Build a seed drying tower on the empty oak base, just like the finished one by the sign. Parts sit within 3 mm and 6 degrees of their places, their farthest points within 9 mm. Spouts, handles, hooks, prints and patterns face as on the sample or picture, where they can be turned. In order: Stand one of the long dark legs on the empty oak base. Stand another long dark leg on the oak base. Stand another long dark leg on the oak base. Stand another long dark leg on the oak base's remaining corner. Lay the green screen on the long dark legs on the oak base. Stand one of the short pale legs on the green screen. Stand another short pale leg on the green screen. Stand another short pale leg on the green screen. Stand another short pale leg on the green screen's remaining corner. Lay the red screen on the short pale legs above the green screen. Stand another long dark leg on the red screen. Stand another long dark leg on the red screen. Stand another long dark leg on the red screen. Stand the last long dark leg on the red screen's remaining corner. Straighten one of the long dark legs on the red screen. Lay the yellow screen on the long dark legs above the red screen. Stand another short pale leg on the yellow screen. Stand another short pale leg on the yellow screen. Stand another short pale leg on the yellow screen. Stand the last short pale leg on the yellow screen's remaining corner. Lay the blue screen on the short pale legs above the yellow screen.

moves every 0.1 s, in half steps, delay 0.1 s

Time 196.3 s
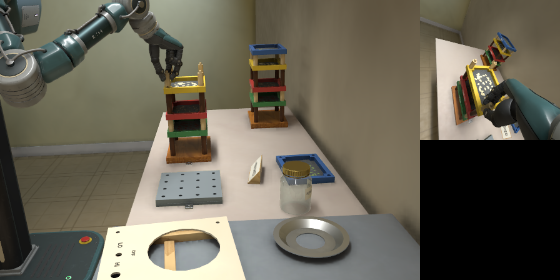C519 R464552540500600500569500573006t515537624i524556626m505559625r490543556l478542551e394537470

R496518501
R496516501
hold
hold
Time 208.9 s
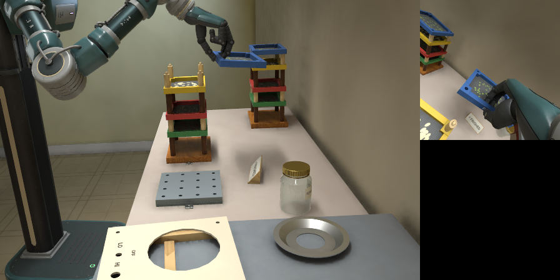C519 R495538534517599502598483513007t515536623i524559625m506559625r490543556l478542551e402538495

B450551477
B452549477
B455546479
B460541481
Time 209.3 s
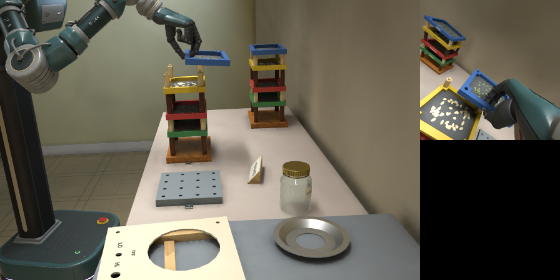C519 R475538547517599501598483507007t515536623i524559625m506558625r490543556l478542551e380538514

B466535484
B473527487
B481520490
B489511494
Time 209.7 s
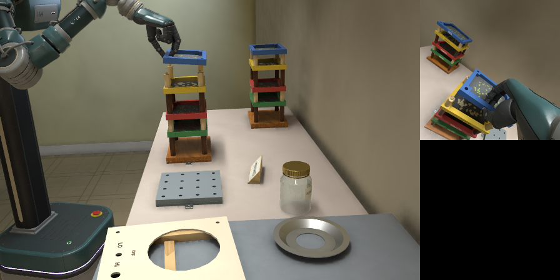C519 R463538556517599500598483503007t515536623i524559625m506559625r490543556l478542551e366538526

hold
hold
hold
hold
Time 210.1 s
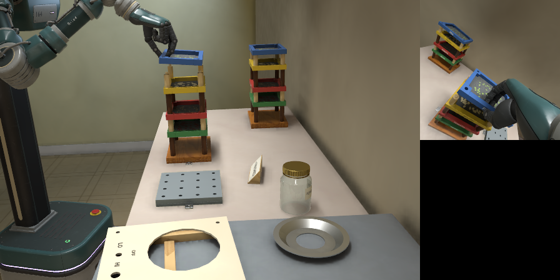C519 R462538556517599500599483502007t515536623i524559625m506559625r490543556l478542551e365538527

hold
hold
Rm500488494
hold
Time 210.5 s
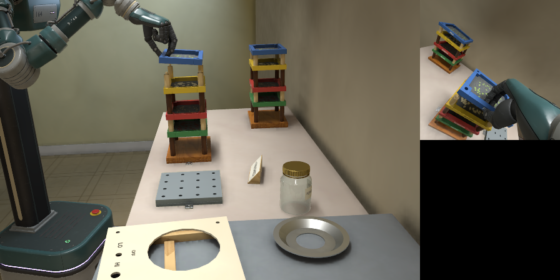C519 R462538557517599500599483503007t515536623i524559625m506558625r490543556l478542551e365538527

Rt500515494
hold
hold
R498502506499500494500
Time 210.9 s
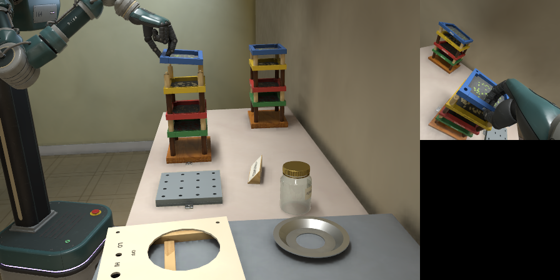C519 R462538557517599500599483503008t515536623i524558625m508558625r490543556l478542551e365538527

R497508510499500489500
R496516512500500487500
R495520509500500487500
R498516506
